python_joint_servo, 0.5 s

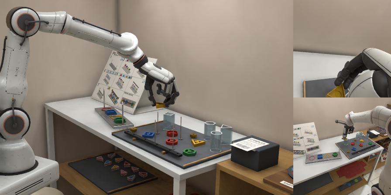R joints 31 4 105 -32 39 35, 581 -333 926, 13 4 -99, 51 -86 4, 32, tips 21 36 176, 34 86 178, 9 92 178, -15 59 84, -31 58 76. Torso joints 339. Base. Camera -880 -1125 1350, 84 49 -24, 51 -86 0
arm.servo_j([0.539, 0.076, 1.840, -0.553, 0.686, 0.604])
arm.gripper.move(0.032)
arm.move_thumb(0.021, 0.036, 0.176)
arm.move_index(0.034, 0.086, 0.178)
arm.move_middle(0.009, 0.092, 0.178)
arm.move_ring(-0.015, 0.059, 0.084)
arm.move_little(-0.031, 0.058, 0.076)
torso.move(0.339)
base.move(0.000, 0.000, 0.000)

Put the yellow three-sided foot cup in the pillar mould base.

arm.servo_j([0.347, -0.059, 1.989, -0.547, 0.684, 0.613])
arm.gripper.move(0.017)
arm.move_thumb(0.022, 0.043, 0.175)
arm.move_index(0.033, 0.083, 0.177)
arm.move_middle(0.009, 0.089, 0.177)
arm.move_ring(-0.015, 0.059, 0.083)
